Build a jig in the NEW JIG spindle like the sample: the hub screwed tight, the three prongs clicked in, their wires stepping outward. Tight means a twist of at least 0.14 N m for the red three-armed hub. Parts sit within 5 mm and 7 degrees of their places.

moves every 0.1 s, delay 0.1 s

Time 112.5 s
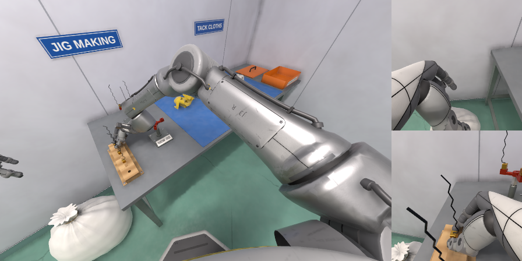C546 R398630351447575461440500580006t516533635i517563636m507547580r489544571e498535325 L348601302531592526583487447049t511494634i516404636m507453580r489457571e354517195

Rt501505500i500497500
Rt501505498i501494497r500500499
Rt501510496i502488495m500500497r500500497
Rt501510496
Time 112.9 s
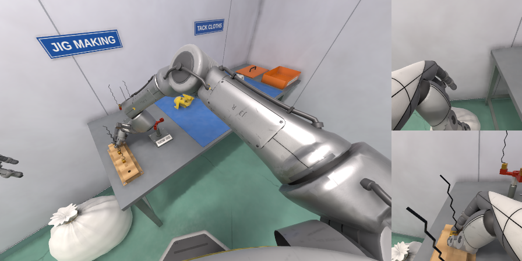C546 R398630351447575461440500580002t516536635i517560636m507547580r489544571e498535325 L348601302531592526583487447049t511494634i516404636m507453580r489457571e354517195

Rt501507498i501493498m500500496r500500497
R502498499t501506498m500500497r500500497
R502491499m500500497r500500497
R502482499m500500497r500500497
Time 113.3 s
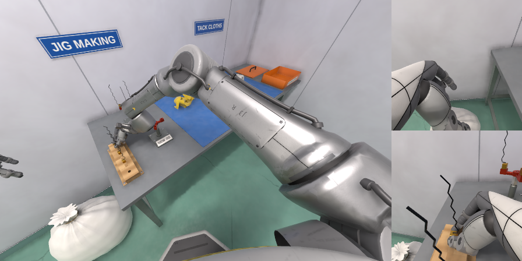C546 R398630351447575461440500580001t516536634i518560636m507547576r489544567e498535325 L348601302531592525583487447049t511494634i516404636m507453580r489457571e354517195

R506476501
R513474505t501507499m500500497r500501498
R525477511
R535481517
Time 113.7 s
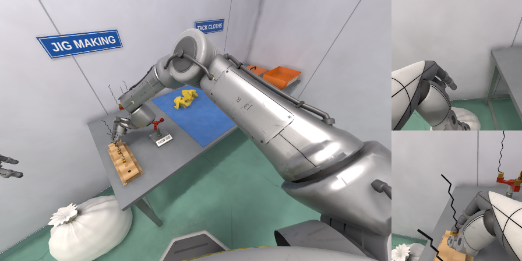C546 R400622352447576461440500580002t516535634i518559636m507547573r489544564e501527325 L348601302531592526583487446049t511494634i516404636m507453580r489457571e354517195

R543482521t501508498m500500499r500501499
R547481523t501509497i501491497m500501498r500501498
R548481523t501511496i502490496
R548481523t501512496i502488495m500501498r500501498
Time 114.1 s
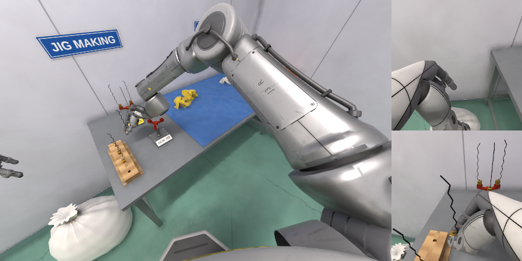C546 R416614360447575461440499580002t516536634i517559636m507548571r489545563e515519330 L348601302531592525583487446049t511494634i516404636m507453580r489457571e354517195

R548481523t501513496i502487495m500500498
R547481523t501514496i502486495r500501499
R545483521t501514496
R541485520t501514496
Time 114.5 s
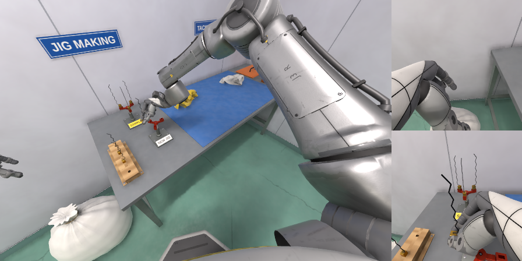C546 R436606370447575461440499580001t516536634i518559635m507549568r489546561e529512332 L348601302531592526583487446049t511494634i516404636m507453580r489457571e353517195

R533492517t501514496r500500499
R525500514t501512497i502488496
R517508511t500508498i501493497
R512511510500501500500t500506498i501494498m500500501r500500501
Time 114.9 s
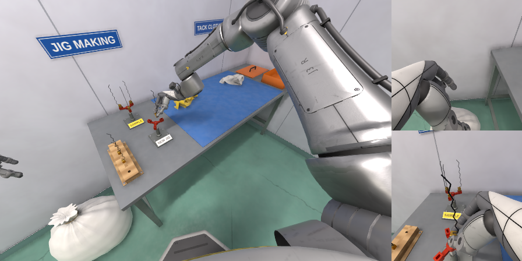C546 R450603378447575461440500580001t516536634i517559636m507548568r489547560e538509333 L348601302531592526583487447049t511494634i516404636m507453580r489457571e353517195

R507508505t500507498r500499502
Rt500507498m500500502
R501500498t500507499
hold
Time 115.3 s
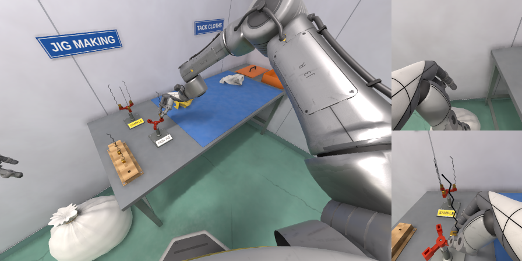C546 R453606381447575461441500581002t516536634i517560636m507548569r489546562e539512334 L348601302531592525583487447049t511494634i516404636m507453580r489457571e353517195

hold
R501499500
hold
R501499500500501499500
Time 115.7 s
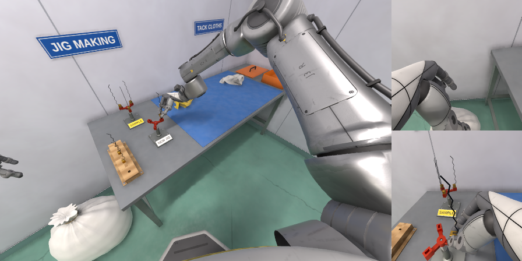C546 R453607381447575461441500581002t516536635i517560636m507548570r489546562e539512335 L348601302531592525583487447049t511494634i516404636m507453580r489457571e353517195

R500500500
R500501500500501499500
R501503500
R502505499
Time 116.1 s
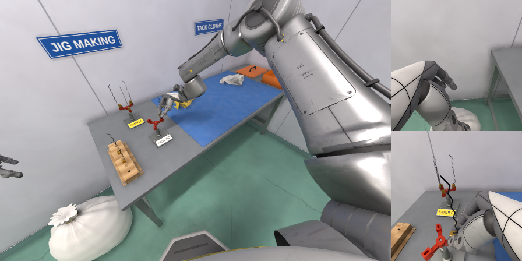C546 R453607381448576462442501581002t516536635i517560636m507548570r489546562e538512334 L348601302531592526583487447049t511494634i516404636m507453580r489457571e353517195

R502506499
R501503499
Rt500507498r500500501
hold
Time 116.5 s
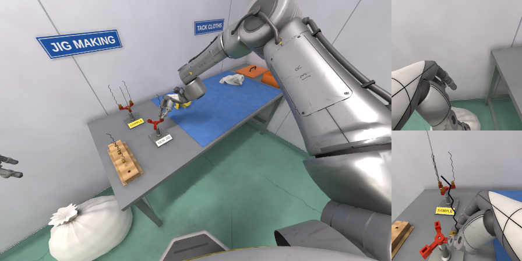C546 R453609381448576462442501581002t516536635i517560636m507548570r489546562e538514335 L348601302531592525583487447049t511494634i516404636m507453580r489457571e353517195

hold
R501501499499499500500t500503499i501496499
R501503500t500499500i500499500r500500499
Ri500501500
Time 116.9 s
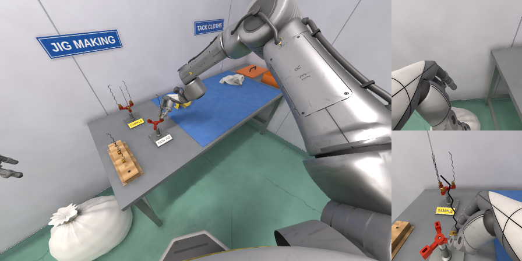C546 R453610381448576461442501581002t516536635i517560636m507548570r489546563e538514335 L348601302531592526583487447049t511494634i516404636m507453580r489457571e353517195

R501499499
R502492498500499500500t500499500i500501500
R502487498501498500500i500502500
R502490498t499495500i499505500r500500501
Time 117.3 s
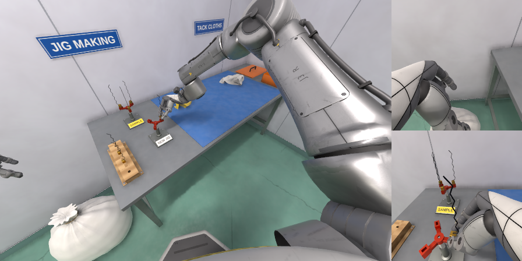C546 R453609381448576460441502581004t516534635i517561636m507549570r489546562e537514335 L348601302531592525583487447049t511494634i516404636m507453580r489457571e353517195

Rt500497500i499507500m500498504r500499505
Rt500499500m500500504r500498507
Rt500502500m499501505r500498507
Ri500501500m499501504
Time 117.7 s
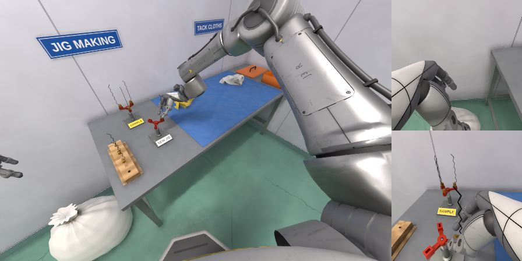C546 R453607381449576460440501580010t515531635i517567636m507547573r489544566e537512334 L348601302531592525583487447049t511494634i516404636m507453580r489457571e353517195

Rr500500503
Rt500504499i500496499m500499505
Rt501507500i500493500m500499504
hold
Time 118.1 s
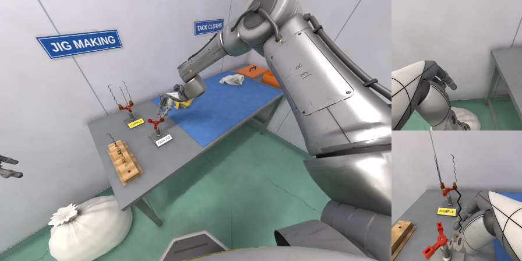C546 R453607381449576460440501580008t516533635i517568636m506548577r489544571e537512334 L348601302531592526583487447049t511494634i516404636m507453580r489457571e353517195

Rt501505500i501494500
Rt501505500i501493500
Rt501505500i501493500
Rt501505500
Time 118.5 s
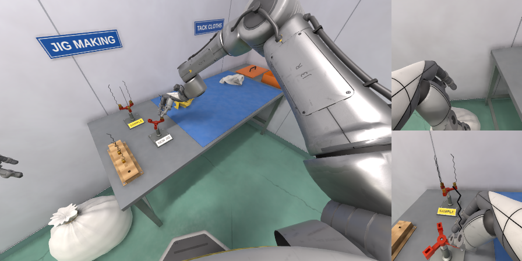C546 R453607381449576460440501580000t517540635i517560636m507547580r489544571e537512334 L348601302531592525583487447049t511494634i516404636m507453580r489457571e353517195

R503500501t501504498i501494498
R504502502t502517493i503482493m500500498r500500498
R503504501t501509497i501492497m500500496r500500497
R501505499t501508499i501496499r500500497
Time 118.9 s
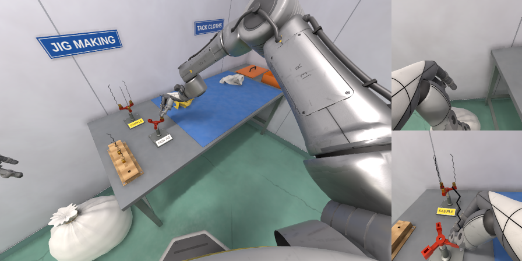C546 R454608381449576460440501580000t517542635i518553635m506547580r489544571e538513335 L348601302531592526583487447049t511494634i516404636m507453580r489457571e353517195

R501507498t502519494i503485494m500500497r500500497
R501510498t504531485i506471484m500500497r500500497
R500512498t506540477i509461474m500500497r500500497
R500514498t506540477m500500497r500501497
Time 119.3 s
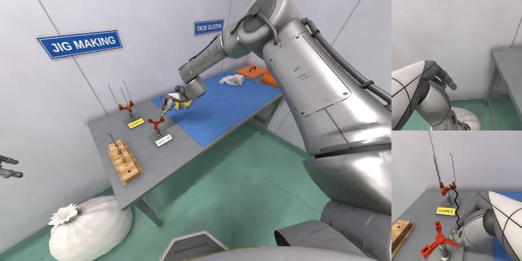C546 R453609382448576460440501580000t518546634i518552635m507547576r489544567e537514336 L348601303531592526583487446049t511494634i516404636m507453580r489457571e353517196

Rt506540477m500500497r500501497
Rt506540477m500500497r500501497
R501509498t506540477m500500497r500501497
R501505498t506540477m500500497
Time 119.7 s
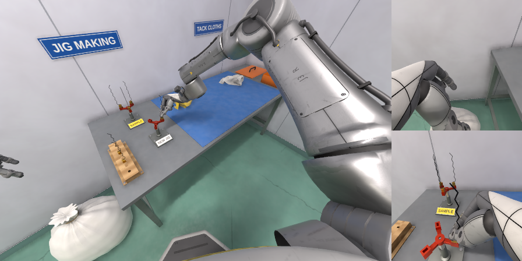C546 R453609383448576461440501580000t518546634i519552635m507547572r489545563e537515336 L348601303531592526583487446049t511494634i516404636m507453580r489457571e353517197

R501500498t506540477m500501497r500501498
R502497499t506540477r500501499
R502496499t506540477
Rt506540477
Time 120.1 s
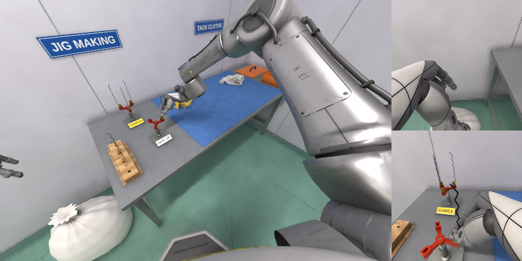C546 R453608382449576460440501580000t518546634i518553635m507548568r489546561e537513335 L348601303531592525583487447049t511494634i516404636m507453580r489457571e353517195

Rt506540477
Rt505537480i508464477
Rt505538479i508463476
R501498499t503526487i505475486m500500502r500499502
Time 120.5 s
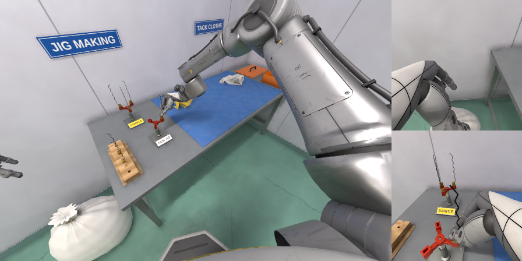C546 R454608381449576460440501580000t518546634i518553635m507548568r489546560e538513335 L348601302531592526583487447049t511494634i516404636m507453580r489457571e353517195

R501497499t499501497i500501498m500498507r500498507
Rt497482500i498519500m500499508r500499508
Rt497481500i498521500m500500507r500499506
Rm500501504r500499505
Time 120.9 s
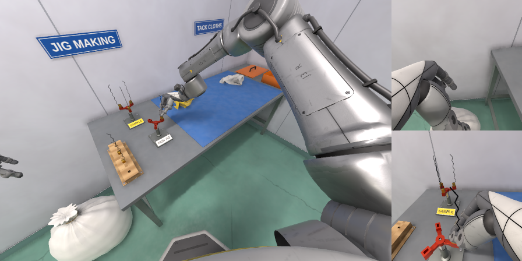C546 R454607382449576460440501580000t517542633i518557634m507547574r489544566e538513334 L348601302531592526583487447049t511494634i516404636m507453580r489457571e353517195

R501500499
R501504499m500500502
R502509499m500500502
R502511499
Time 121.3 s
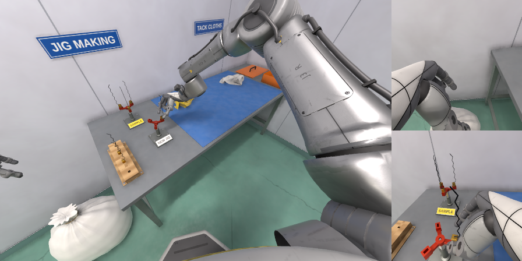C546 R453608382449576460440501580019t514526634i517575635m507548578r489543571e537513335 L348601302531592526583487447049t511494634i516404636m507453580r489457571e353517195

R502509498
R503504494m500499501
R507501489
R511499487
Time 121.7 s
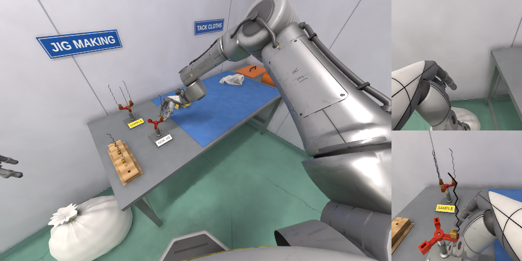C546 R454612380449576460440501580020t514525634i516576635m507547580r489543571e539516336 L348601302531592525583487447049t511494634i516404636m507453580r489457571e353517195

R513499488
R513499486
R511499483
R507499480
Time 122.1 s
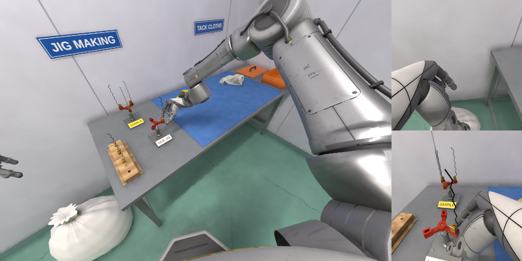C546 R458612375449576460440501580020t514525634i516576635m507547580r489543571e545514336 L348601302531592526583487446049t511494634i516404636m507453580r489457571e353517195

R503499479
R499499479
R495499479
R492500482
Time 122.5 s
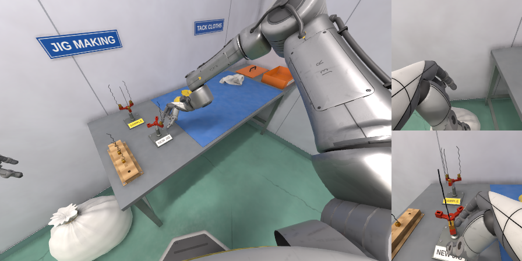C546 R459612367449576461440501580020t514525634i516576635m507547580r489543571e550512335 L348601302531592526583487446049t511494634i516404636m507453580r489457571e353517195

R489499486
R489499490
R492499493
R503497494
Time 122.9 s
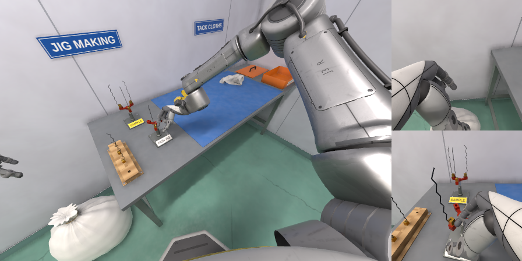C546 R455612361449576460440501580020t514525634i516576635m507547580r489543571e549512335 L348601302531592525583487447049t511494634i516404636m507453580r489457571e353517195

R513494493
R515491486500501501500
R509491478500502501500
R491496470500503501500
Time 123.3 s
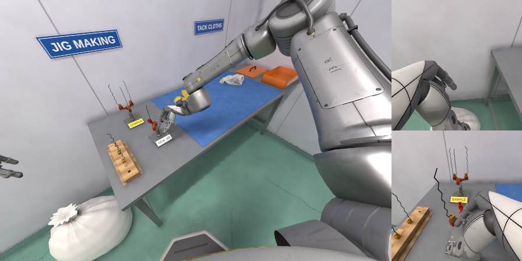C546 R458610358448576461440501580020t514525634i516576635m507547580r489543571e554511335 L348601302531592525583487446049t511494634i516404636m507453580r489457571e353517195

R473501466500504501500
R464503464500504501500e494532512
R462503466500503501500e484531511
R459506473500503501500
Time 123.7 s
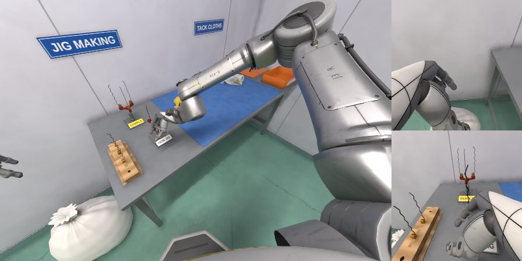C546 R448610344446576464445500583020t514525634i516576635m507547580r489543571e558520338 L348601302531592525583487447049t511494634i516404636m507453580r489457571e353517195

R456510482
R455515495500502501500
R456519505500502501500
R462518510
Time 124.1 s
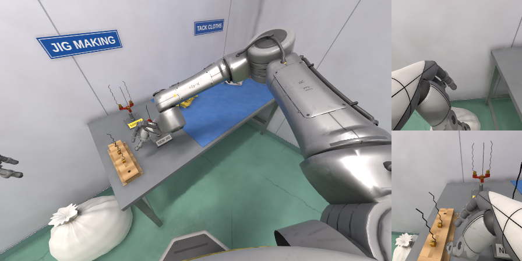C546 R430614337444575465447500585020t514525634i516576635m507547580r489543571e544531341 L348601302531592526583487447049t511494634i516404636m507453580r489457571e353517196

R469515511501501501500
R477511509
R485509507
R492504504500501500500
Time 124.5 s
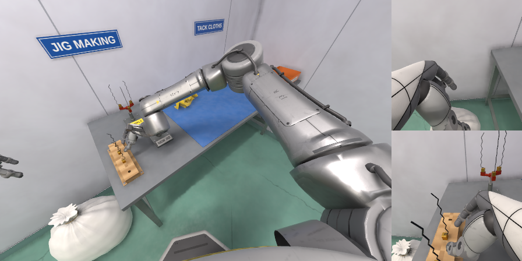C546 R415621341444575466448500586020t514525634i516576635m507547580r489543571e530537340 L348601302531592525583487447049t511494634i516404636m507453580r489457571e354517195

hold
R501499500
Re497500499
hold
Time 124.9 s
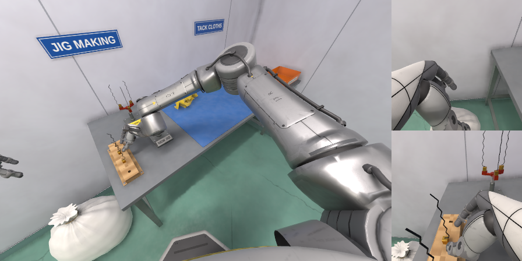C546 R413623343443575466449500586020t514525634i516576635m507547580r489543571e527538339 L348601302531592526583487447049t511494634i516404636m507453580r489457571e354517195

hold
R498503497t500502500
R495508495t501505500i500496500
R492512493
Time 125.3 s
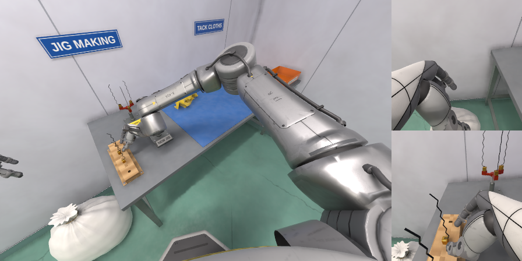C546 R413623342443575466449500586019t514526634i516576635m507547580r489543571e526538339 L348601302531592526583487447049t511494634i516404636m507453580r489457571e353517195

R491512493501501501500t501504500
R492511493t501504500i500496500
R494510495i500496500e488510497
R497505497t501503500i500496500e489503497
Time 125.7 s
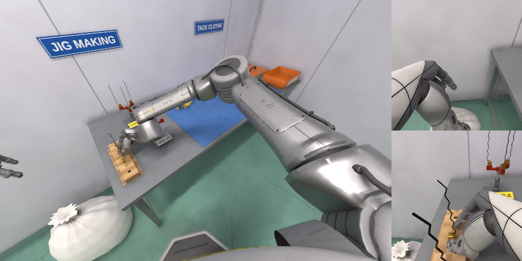C546 R409629340443575467450500586012t515531634i517572635m507547580r489543571e524546339 L348601302531592525583487447049t511494634i516404636m507453580r489457571e354517195

Rt501503500i500496500e494500498
Rt501503500i500496500
Rt500503500i500496500
Rt500504500i500495500
